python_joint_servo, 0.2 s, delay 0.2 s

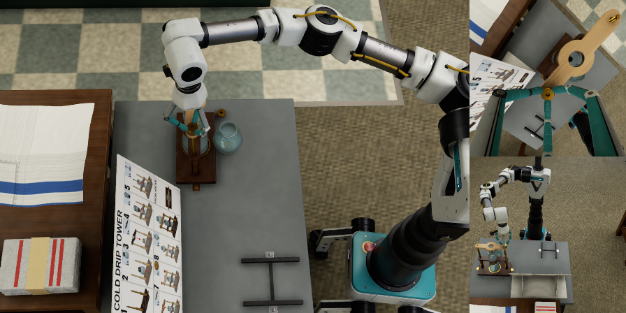R joints 102 19 -82 46 -92 103 8, 710 -117 315, -1 0 -100, -95 -31 0, 23, tips 0 -18 198, 16 8 199, -15 9 199. Torso joints 306. Camera 561 590 1614, 2 -44 -90, -99 -10 3
arm.servo_j([1.784, 0.338, -1.431, 0.797, -1.607, 1.800, 0.146])
arm.gripper.move(0.023)
arm.move_thumb(0.000, -0.018, 0.198)
arm.move_index(0.016, 0.008, 0.199)
arm.move_middle(-0.015, 0.009, 0.199)
torso.move(0.306)

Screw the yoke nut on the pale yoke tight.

arm.servo_j([1.781, 0.339, -1.423, 0.799, -1.611, 1.802, 1.317])
arm.gripper.move(0.008)
arm.move_thumb(0.000, 0.000, 0.192)
arm.move_index(-0.009, -0.005, 0.188)
arm.move_middle(0.009, -0.007, 0.188)
